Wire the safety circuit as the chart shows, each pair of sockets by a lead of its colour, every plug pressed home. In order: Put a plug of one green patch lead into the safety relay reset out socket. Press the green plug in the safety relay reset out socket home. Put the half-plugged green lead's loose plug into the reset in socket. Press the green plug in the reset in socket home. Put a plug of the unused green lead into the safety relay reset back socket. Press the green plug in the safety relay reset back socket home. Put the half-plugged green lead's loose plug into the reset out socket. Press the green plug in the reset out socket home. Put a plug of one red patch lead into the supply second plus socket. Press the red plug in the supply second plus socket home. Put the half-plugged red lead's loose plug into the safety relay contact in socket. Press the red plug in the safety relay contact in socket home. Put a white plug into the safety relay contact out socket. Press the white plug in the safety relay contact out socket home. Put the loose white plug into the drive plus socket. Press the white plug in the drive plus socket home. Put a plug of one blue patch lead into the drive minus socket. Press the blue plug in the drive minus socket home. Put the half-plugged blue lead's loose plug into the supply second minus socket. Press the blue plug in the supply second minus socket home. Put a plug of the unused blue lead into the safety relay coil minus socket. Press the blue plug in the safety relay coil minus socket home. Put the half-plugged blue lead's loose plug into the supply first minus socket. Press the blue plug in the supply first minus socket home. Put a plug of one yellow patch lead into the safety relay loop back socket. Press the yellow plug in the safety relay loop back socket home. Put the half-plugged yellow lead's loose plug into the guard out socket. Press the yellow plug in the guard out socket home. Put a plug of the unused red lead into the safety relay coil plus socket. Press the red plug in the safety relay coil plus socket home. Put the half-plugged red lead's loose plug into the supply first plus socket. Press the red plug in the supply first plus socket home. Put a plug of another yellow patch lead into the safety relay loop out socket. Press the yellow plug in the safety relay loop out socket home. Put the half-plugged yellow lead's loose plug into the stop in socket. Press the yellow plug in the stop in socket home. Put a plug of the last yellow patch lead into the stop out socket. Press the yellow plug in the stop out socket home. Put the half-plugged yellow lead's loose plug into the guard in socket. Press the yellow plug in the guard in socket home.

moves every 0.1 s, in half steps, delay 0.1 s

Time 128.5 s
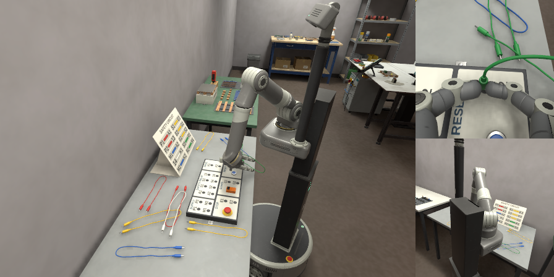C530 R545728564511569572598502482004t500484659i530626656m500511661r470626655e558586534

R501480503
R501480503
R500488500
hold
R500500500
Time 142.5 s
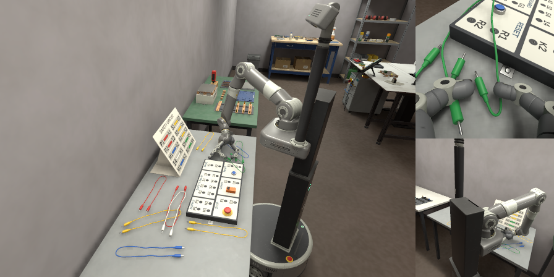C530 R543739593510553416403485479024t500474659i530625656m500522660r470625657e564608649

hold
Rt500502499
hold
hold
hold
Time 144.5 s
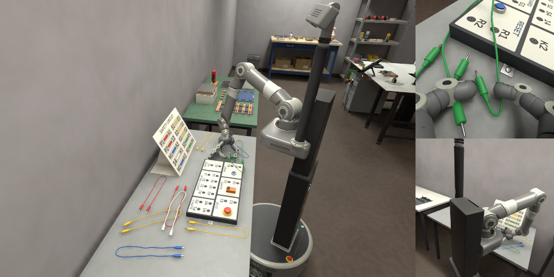C530 R543739593510553416403485479022t500477657i530625656m500522660r470625657e564608649

Rt500500501m500498500
Rt500505500m500495500
Rm500495500
Rt500504500m500495500
Rt500503500m500495500
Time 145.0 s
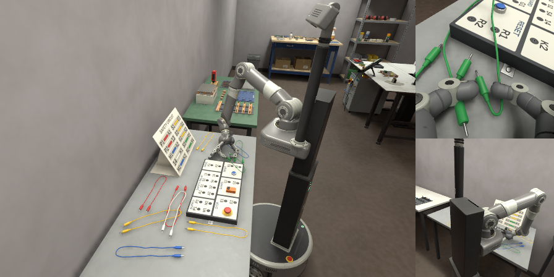C530 R543740593510553416403485479014t500481657i530625656m500517660r470625657e564608649

Rt500503500m500495500
Rt500503501m500495500
Rt500503501m500495500
Rt500500499m500498499
Rt500510494i500495504m500482489r500495504
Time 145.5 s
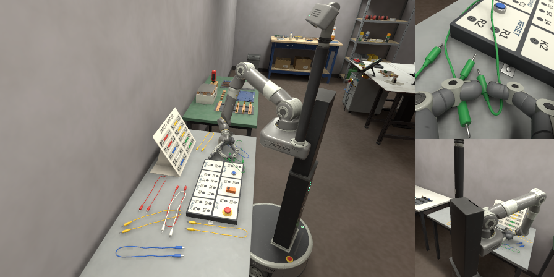C530 R543740593510553416403485479005t500484658i530625656m500512661r470625657e564608649

Rt500518488i500493506m500470478r500493506
Rt500523485i500493506m500464471r500493506
Ri500492506r500492506
R498498499i500492506m500463470r500492506
R498490499t500523484i500492505m500463469r500492506
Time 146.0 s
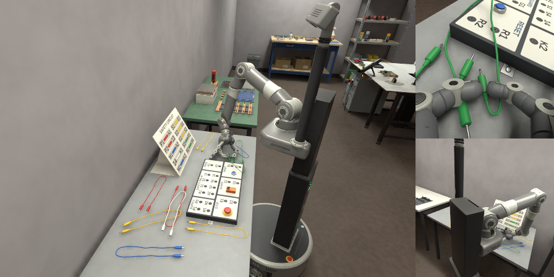C530 R543739593509553416403484479004t500485658i530614665m500512662r470616664e565608649

R498478499t500524483i500492505m500463468r500492505
R500468500t500523484i500492505m500465471r500492505
R500464500t500520487i500492505m500469476r500492505
R500464500t500517489i500492505m500473481r500492505
R500476500t500513492i500491504m500478486r500492505
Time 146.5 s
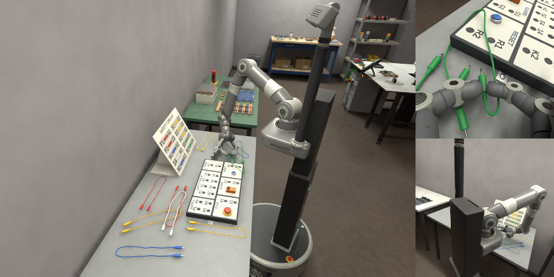C530 R542732593509553416403484479004t500485659i530603672m500512662r470604672e567602648

R500490500i500491504m500479487r500492504
Ri500493503r500495502
hold
Ri500504499r500504498
Ri500518490r500519489
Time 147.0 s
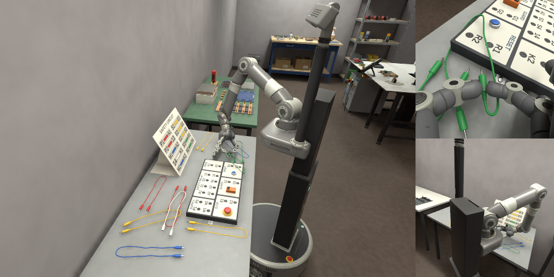C530 R542730593509553416403484479004t500485659i530593677m500511662r470596676e568600647

Ri500522487r500522487
Ri500521486r500521485
Ri500517488r500515488
Ri500512491
hold
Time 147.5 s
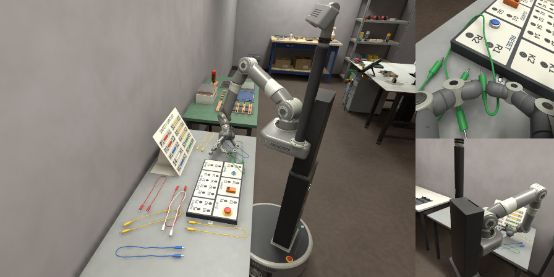C530 R542730593509553416403484479004t500485659i530622659m500511662r470622660e568600647

hold
hold
hold
R501490498511502499500
R501480496522504497500
R501474490531506496500
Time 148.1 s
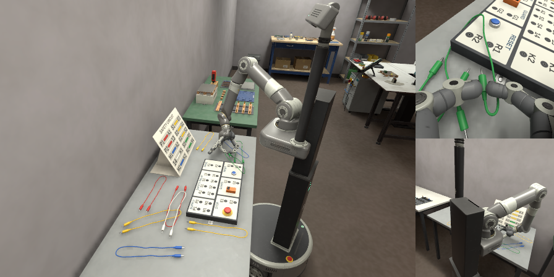C530 R542729593509555417403485479004t500485659i530625657m500511662r470626656e568597646

R500472487535506497500
R501474485535506497500
R502476482535506497500
R501478477535508497500
R502480475535508497500
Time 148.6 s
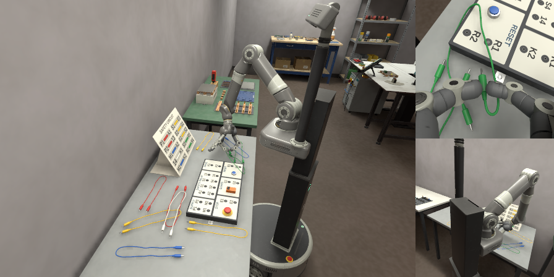C530 R543723590507578438402494482004t500485659i530625657m500511662r470626656e570575626

R503484473535508497500
R501486473534508499500
R501488471534508499500
R503488472534508499500
R503490473532508500500
